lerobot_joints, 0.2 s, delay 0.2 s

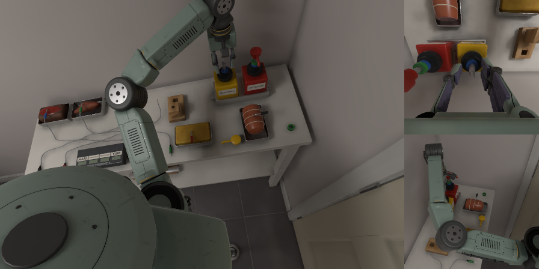R joints -35 112 74 81 70 109 112, 747 -87 190, -1 0 -100, -27 96 0, 40. Torso joints 608. Base. Camera 187 -210 837, 39 21 -90, 17 -97 -16
{"j1.pos": -34.6, "j2.pos": 111.9, "j3.pos": 73.7, "j4.pos": 80.5, "j5.pos": 69.6, "j6.pos": 108.9, "j7.pos": 111.9, "grip.pos": 34, "t1.pos": 608.2, "forward.pos": 0.0, "left.pos": 0.0, "turn_left.pos": 0.0}

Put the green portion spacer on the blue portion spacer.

{"j1.pos": -31.3, "j2.pos": 117.1, "j3.pos": 70.9, "j4.pos": 80.1, "j5.pos": 64.7, "j6.pos": 111.7, "j7.pos": 102.8, "grip.pos": 37, "t1.pos": 608.2, "forward.pos": -0.1, "left.pos": 0.0, "turn_left.pos": 0.0}
